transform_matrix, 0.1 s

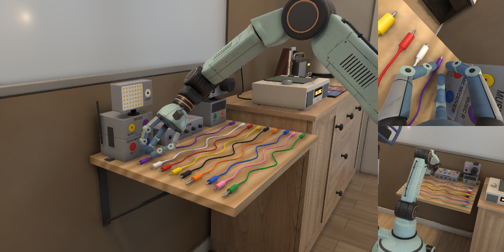R 613 170 36, 23 66 -72, 93 6 36, 22, tips 0 -19 146, 17 9 147, -17 9 147. Base. Camera 17 776 348, 58 -77 -28, -80 -60 0
matrix: -0.284 0.930 0.233 0.613 0.750 0.064 0.659 0.170 0.598 0.362 -0.715 0.036; gripper: 0.022; thumb: 0.000 -0.019 0.146; index: 0.017 0.009 0.147; middle: -0.017 0.009 0.147
base: 0.000 0.000 0.000

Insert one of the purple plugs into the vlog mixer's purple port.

matrix: -0.300 0.930 0.213 0.615 0.742 0.087 0.665 0.182 0.600 0.358 -0.716 0.023; index: 0.016 0.009 0.147; middle: -0.016 0.009 0.147
